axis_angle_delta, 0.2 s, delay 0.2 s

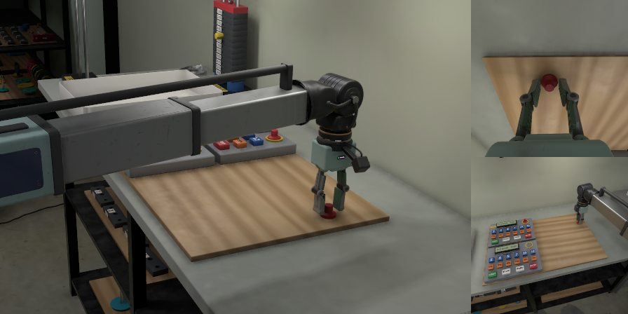R 925 120 38, 0 0 -100, -100 0 0, 35. Base. Camera 169 -889 618, 44 82 -36, 89 -46 3

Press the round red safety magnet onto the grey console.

position: 0.0 0.0 -0.1; gripper: 0.0
base: 0.0 0.0 0.0
